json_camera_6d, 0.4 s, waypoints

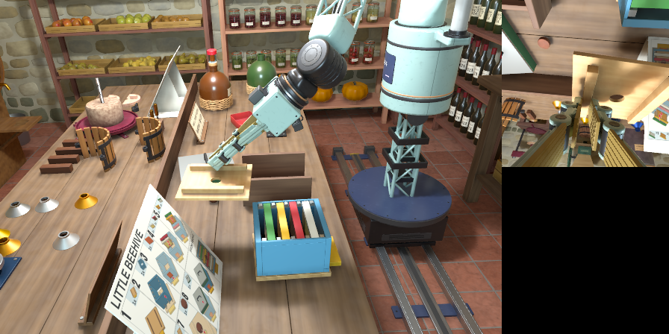R -81 -22 996, -70 60 39, -5 50 -86, 13. Base. Camera 706, -4 -86 -50
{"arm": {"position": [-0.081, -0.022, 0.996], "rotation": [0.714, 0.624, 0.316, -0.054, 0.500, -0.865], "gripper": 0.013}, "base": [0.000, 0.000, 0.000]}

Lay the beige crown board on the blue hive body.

{"arm": {"position": [0.059, 0.015, 0.958], "rotation": [0.721, 0.586, 0.370, 0.038, 0.500, -0.865], "gripper": 0.007}, "base": [0.000, 0.000, 0.000]}
